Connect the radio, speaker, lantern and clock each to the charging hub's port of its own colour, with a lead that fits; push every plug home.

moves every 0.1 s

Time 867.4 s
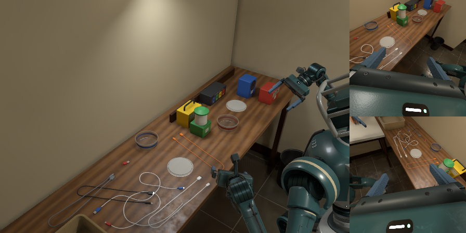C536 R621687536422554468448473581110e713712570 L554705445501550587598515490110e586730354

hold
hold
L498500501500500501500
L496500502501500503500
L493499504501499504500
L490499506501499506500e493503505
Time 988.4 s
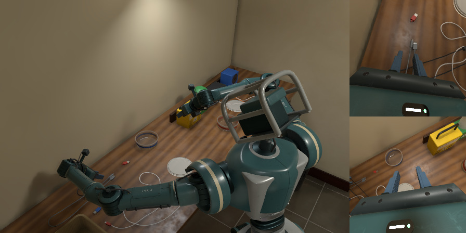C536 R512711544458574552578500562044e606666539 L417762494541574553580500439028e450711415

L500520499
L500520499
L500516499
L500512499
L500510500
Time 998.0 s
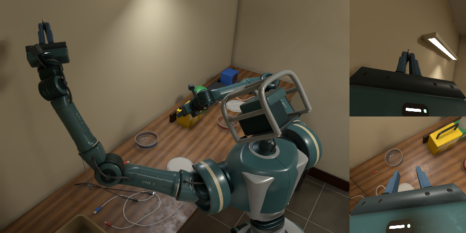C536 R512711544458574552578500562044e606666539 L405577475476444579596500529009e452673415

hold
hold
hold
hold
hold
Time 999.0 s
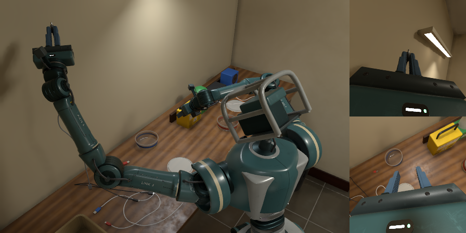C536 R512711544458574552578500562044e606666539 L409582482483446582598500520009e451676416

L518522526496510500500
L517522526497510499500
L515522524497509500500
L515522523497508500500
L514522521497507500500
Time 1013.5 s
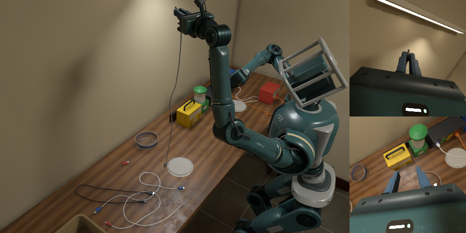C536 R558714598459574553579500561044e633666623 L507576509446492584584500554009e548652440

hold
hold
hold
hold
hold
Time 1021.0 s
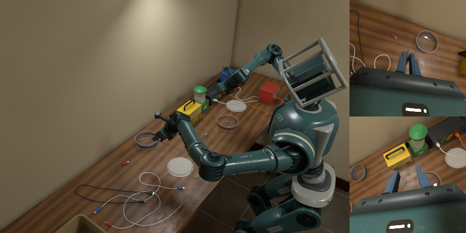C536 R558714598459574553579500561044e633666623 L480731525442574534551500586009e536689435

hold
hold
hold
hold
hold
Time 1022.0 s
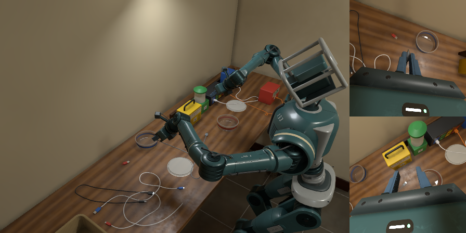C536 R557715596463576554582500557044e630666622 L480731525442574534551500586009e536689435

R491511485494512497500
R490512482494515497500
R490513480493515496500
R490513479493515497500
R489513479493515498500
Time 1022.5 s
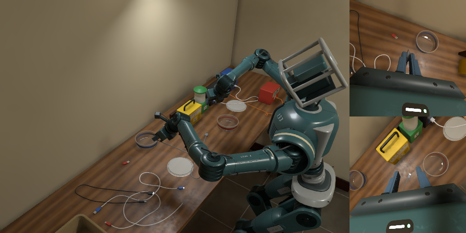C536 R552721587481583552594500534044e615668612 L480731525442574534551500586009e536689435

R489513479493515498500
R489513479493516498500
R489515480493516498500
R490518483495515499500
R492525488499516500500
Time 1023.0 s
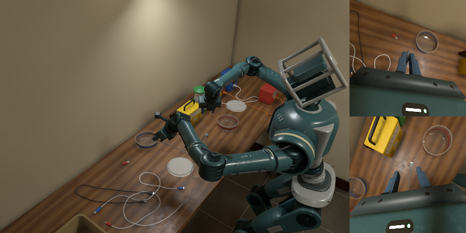C536 R546731575500590544600499502044e603674602 L480731525442574534551500586009e536689435

R496533494503516500500
R499539500507515500500e485516484
R502540504509513499500e486509481
R503538507510511498500e487511481
R503535507510510498500
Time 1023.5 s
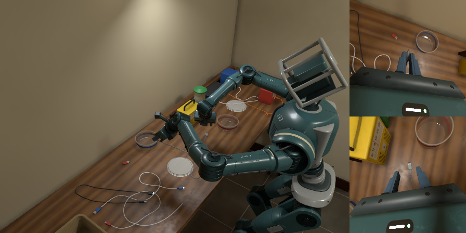C536 R546751576514582555597499477044e595682593 L480731525442574534551500586009e536689435

R503527505508507498500
R502517503505505499500 L500500500
R501508502
hold
R500500500500500500500
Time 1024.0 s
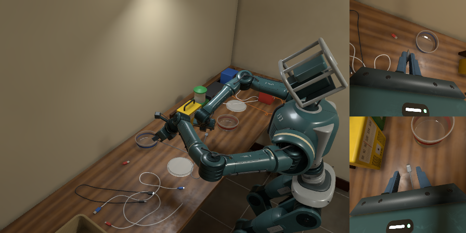C536 R547758578518578559596500471044e592687589 L480731525442574534551500586009e536689435

hold
R500501500
R501509505500499500500
R503518509
R504526511500499500500
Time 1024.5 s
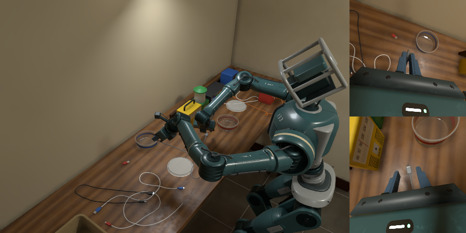C536 R548763580518578560596500471044e592689590 L480731525442574534551500586009e536689435

R504530511500499500500
R502526507
R501518503
R500508500
hold
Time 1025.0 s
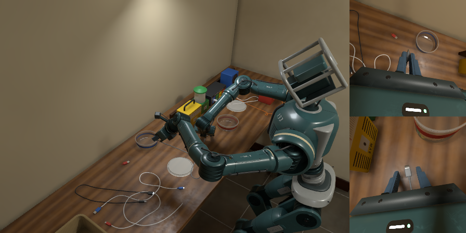C536 R548773582517578560596500472044e593696591 L480731525442574534551500586009e536689435

hold
R500501500
hold
R500503500
R500504500
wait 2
R500502500500499499460
R501500500499499499460
R501499499499500499461
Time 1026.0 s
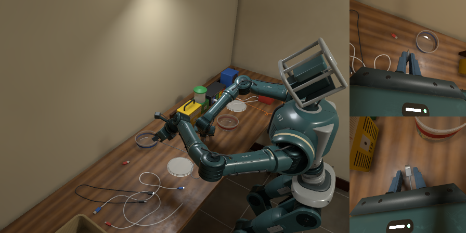C536 R548773582517578560596500473025e592696591 L480731525442574534551500586009e535689435

hold
hold
hold
R500490498
R499479495
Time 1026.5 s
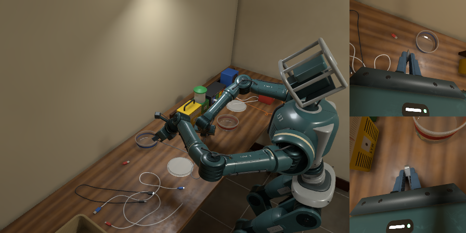C536 R548770582517578560596500473015e593695591 L480731525442574534551500586009e536689435

R497465491499499501500 L501497499
R496456488498498501500 L502493498
R495451484496496501500 L505482494
R493451480493492502500 L509471491501499501500
R492451478490490502500 L511462488
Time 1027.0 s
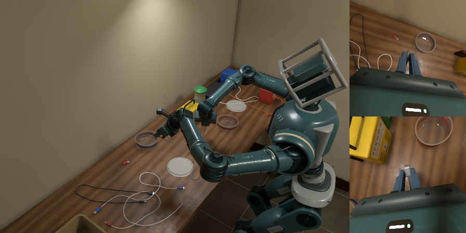C536 R546746573510583554598500481015e594681592 L483722522441573535551500586009e537687432

R493451479488488502500 L512458486501499502500e508483485
R494450485489486501500 L512456486501499502500
R497451492492484501500 L513459487501498501500
R501456505497483500500 L511465489501499501500
R504463518501483500500e522473514 L508472491501499501500
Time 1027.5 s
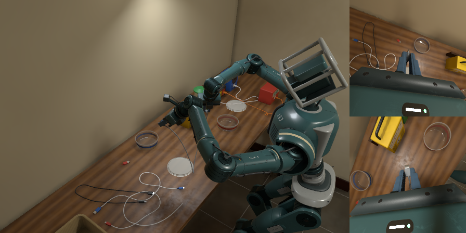C536 R544720570496590543600500510015e601668596 L489700515438571535549500587009e541679425

R507468527504483501500e528470516 L506479493
R509471531506483502500e530477520 L505482495
R509473533507483502500e530486523 L504484495500500501500
R508473534507483502500e531490523 L504485495501499501500
R508473533507484502500e533492523 L504485495501499501500
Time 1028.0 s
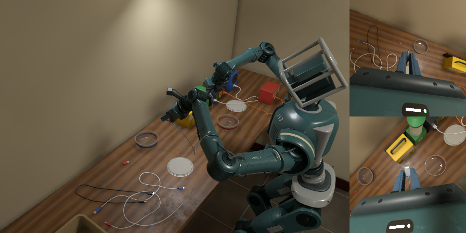C536 R549704587478584549591500541015e618657607 L492691512437569535548500588009e542676423

R509473532507484503500 L504484495
R509472532506483504500 L504484495
R508473533506483504500 L505485495500499501500
R508473532506483504500 L505485495
R508473531505483505500 L504484495
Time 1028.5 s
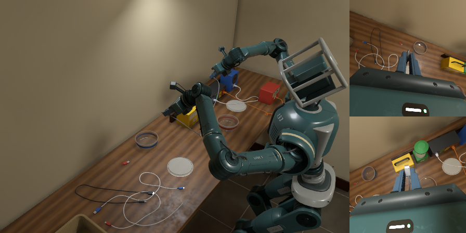C536 R553691603458577548575500566015e637657620 L494683509436569534547500588009e544674422

R509473531505484505500 L504484495
R509473532505484505500 L505485496501500501500
R508474529504484505500 L505485496501499501500
R507476526503485505500 L504486495
R506482520503489505500 L502490497
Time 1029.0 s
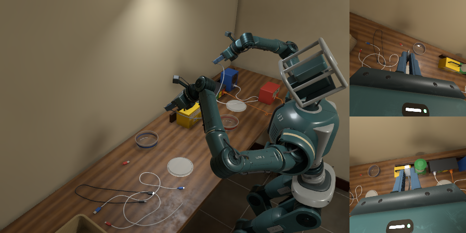C536 R557676620437568537551500586015e656664628 L497674506435568534546500589009e545671421

R504488514502493503500 L501494498
R501494507501496501500 L501497499
hold
hold
hold
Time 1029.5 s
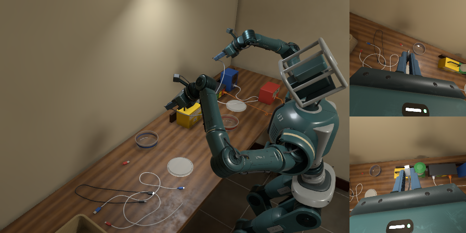C536 R558673622434567534546500589015e659666629 L497673506435568534546500589009e545671421

hold
hold
L500501500
hold
hold
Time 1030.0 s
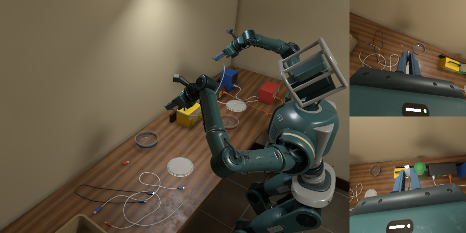C536 R558674622434567535546500589015e659666629 L497673506435568534546500589009e545671421

hold
hold
B503498496
B510492484
B520483467
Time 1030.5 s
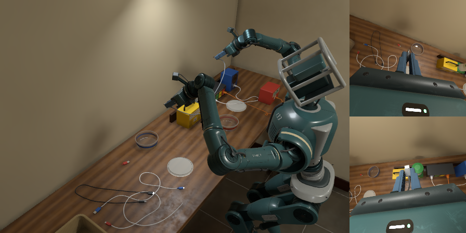C536 R560673627435567537549499587015e661666631 L496673513436567537549499587009e543671425

R500502503 B528475452
B533470444
L500500501 B535469441
B533471445
B527476454
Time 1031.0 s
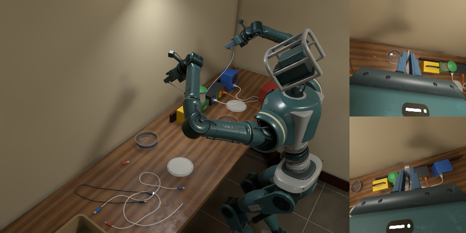C536 R581674666444567549566500575015e680666647 L494674568445568549566500575009e523671470

L500499498501500501500 B519483468
B509493485
hold
hold
hold
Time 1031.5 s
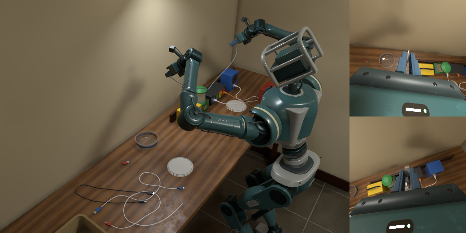C536 R586673672446567552569500572015e686666651 L495673578446567552569500572009e518671483

hold
hold
hold
hold
hold
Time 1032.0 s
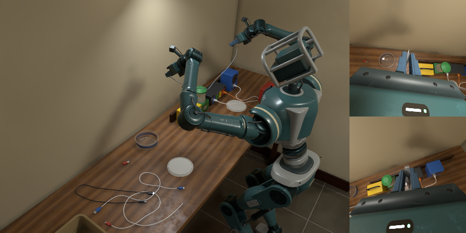C536 R586674673446567551569500572015e686666651 L495673578446567551569500572009e518671483

hold
hold
hold
hold
hold
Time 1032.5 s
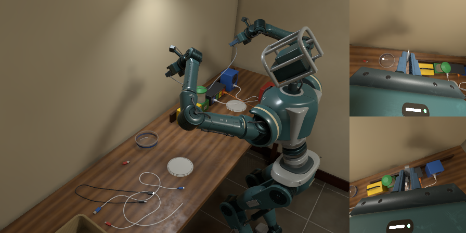C536 R586674673446567551569500572015e686666651 L495673578446567551569500572009e518671483

hold
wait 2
R499507499 L506495505
R499516498499499499500 L514489510500501500500
R499527497498499498500 L522481516
R498534496498499498500 L528476521501502501500
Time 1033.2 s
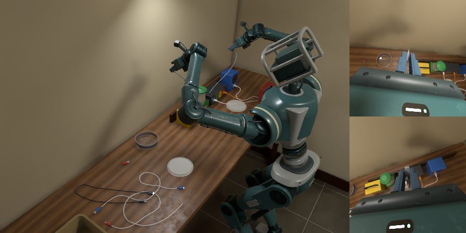C536 R586682672447569550568500573015e686668652 L502667583447567552570500571009e519667488

R497539495498498498500 L532472525
R497540495498498498500 L534471526501502501500
R497540495498498498500e502510503 L535471526501502501500
R497541494498498497500e501509503 L534471525501502501500
R498541494498498497500e499510503 L534471525501502501500
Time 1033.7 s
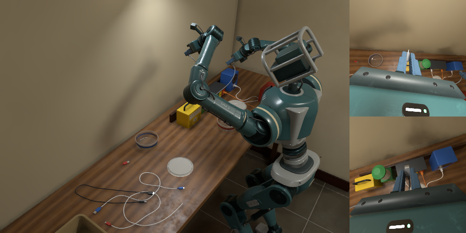C536 R584704669448573545566500576015e687674654 L521652597447565555572500569009e524655504

R498541495498498497500 L534471525501502501500
R497540495498498498500 L534471526501502501500
R497540495498498498500 L534471525501502501500
R498538495498498498500 L532472523
R498535495498498498500 L529475521501502500500
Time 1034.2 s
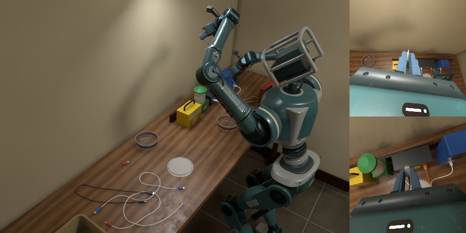C536 R583724666450576541563500578015e685681656 L538638609448564557574501567009e537643520

R498526497498499498500e496505502 L522482516
R499517498e497502501 L514488511501501501500
R499507499e498499500 L506494505
Re499500500
hold
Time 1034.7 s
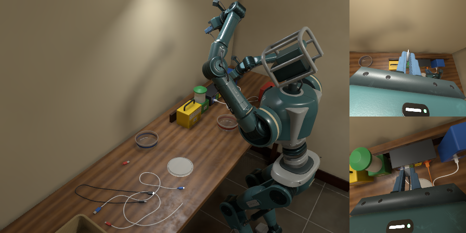C536 R582732665451578539562500578015e684683657 L545632614449563558575500566009e544640526

hold
hold
hold
hold
hold
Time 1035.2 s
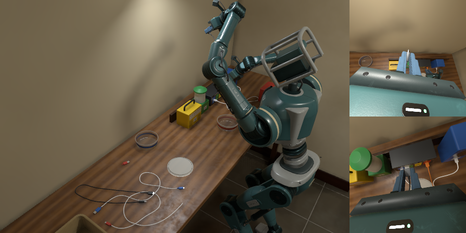C536 R582732665451578539562500578015e684683657 L544632614449563558575500566009e544640526

hold
hold
R500502500
R500509500 L500501500
R499517501
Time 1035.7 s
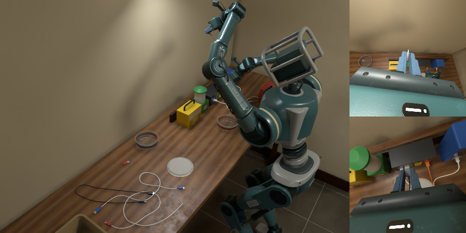C536 R582735665451578539562500578015e684683657 L544632614449563559575500566009e544640526

R498527502 L500502500e500498497
R497535502500499499500 L500503500
R497539502 L500503500
R498539502501500500500 L500503500
R498538503e490513502 L500503500
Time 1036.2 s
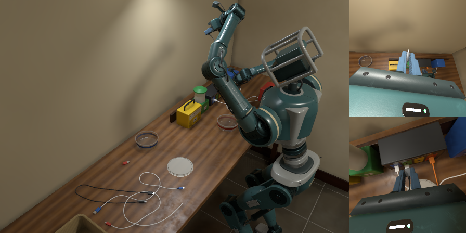C536 R581752666451578539562500579015e680690658 L544634614449563558575500566009e544640525

R498535502 L500502500
R498527501 L500502500
R499519501
R499510500
hold
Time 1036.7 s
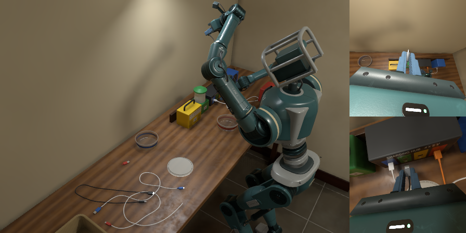C536 R580765667451578539562500579015e677695659 L545635614449563558575500566009e543640525

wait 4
R501499500
hold
R500499500
hold
hold
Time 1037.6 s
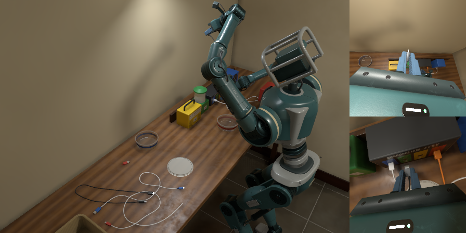C536 R580765667451578539562500579015e677695659 L545634614449563558575500566009e543640525

R497500503
R494500505
R492500505
R492500504
R493500504
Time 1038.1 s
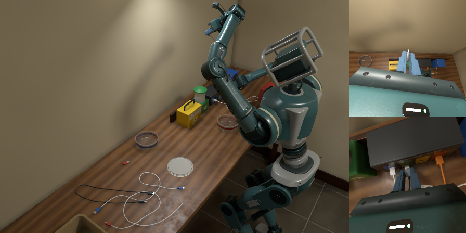C536 R577765669451578539562500579015e674695659 L545634614449563558575500566009e543640525

R495500504
R496500504
R495500503
R496500503
hold
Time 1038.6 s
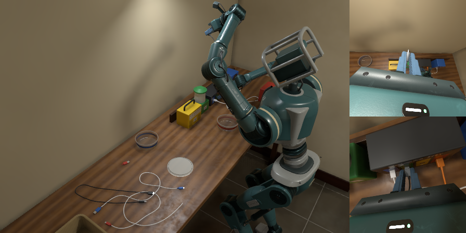C536 R576765670452579539562500579015e672695659 L545634614449563559575500566009e543640525

hold
R494500504
R491500506
R490500508
R491500507e493498500
R490500507e494497500
